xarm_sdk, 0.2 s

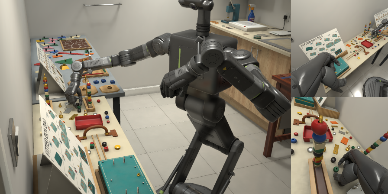R 330 -598 26, -9 25 -96, 94 34 0, 16, tips 15 24 124, 15 68 126, 6 43 74, -10 41 66, -22 39 60. L 430 201 375, -27 -28 -92, -76 65 2, 29, tips 15 -16 124, 15 -78 125, 6 -44 74, -10 -41 66, -22 -39 59. Base. Camera 1232 872 826, -64 -65 -41, -71 70 1
right.set_servo_cartesian([330.1, -598.3, 26.2, 180.0, -15.2, 109.7])
right.set_gripper_position(143)
right.move_thumb(15.3, 24.4, 124.5)
right.move_index(15.1, 67.7, 126.0)
right.move_middle(6.2, 43.4, 74.2)
right.move_ring(-10.3, 40.6, 66.0)
right.move_little(-21.7, 39.1, 59.6)
left.set_servo_cartesian([429.7, 200.9, 375.2, 178.5, -23.0, -130.2])
left.set_gripper_position(259)
left.move_thumb(15.0, -16.3, 124.4)
left.move_index(14.9, -77.6, 125.3)
left.move_middle(6.2, -43.6, 74.1)
left.move_ring(-10.0, -40.7, 65.6)
left.move_little(-21.7, -38.6, 59.3)
base.move(0.0, 0.0, 0.0)

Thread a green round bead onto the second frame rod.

right.set_servo_cartesian([329.1, -595.8, 17.8, 180.0, -15.1, 109.6])
right.set_gripper_position(86)
right.move_thumb(15.3, 28.4, 124.4)
right.move_index(16.1, 60.7, 126.0)
right.move_middle(6.0, 43.8, 73.9)
right.move_little(-21.4, 39.1, 59.8)
left.set_servo_cartesian([429.6, 201.0, 375.3, 178.6, -22.9, -130.3])
left.set_gripper_position(261)
left.move_thumb(15.1, -15.9, 124.4)
left.move_index(15.0, -77.5, 125.3)
left.move_middle(6.1, -43.5, 73.7)
left.move_ring(-10.0, -40.6, 65.2)
left.move_little(-21.5, -38.6, 59.3)
